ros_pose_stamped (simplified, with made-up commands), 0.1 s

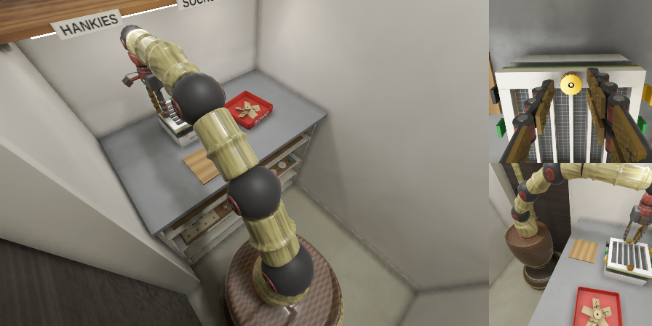R 790 -47 953, 1 -1 -100, 100 4 1, 40. Base. Camera 36 143 1512, 45 -39 -80, -65 -76 0
pose: {position: {x: 0.7900, y: -0.0467, z: 0.9531}, orientation: {x: 0.693, y: 0.721, z: 0.000, w: 0.004}}
gripper: {position: 0.0402}
base: {forward: 0.0000, left: 0.0000, turn_left: 0.000}

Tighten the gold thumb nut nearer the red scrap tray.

pose: {position: {x: 0.7898, y: -0.0477, z: 0.9636}, orientation: {x: 0.687, y: 0.727, z: 0.000, w: 0.004}}
base: {forward: -0.0002, left: 0.0000, turn_left: 0.000}
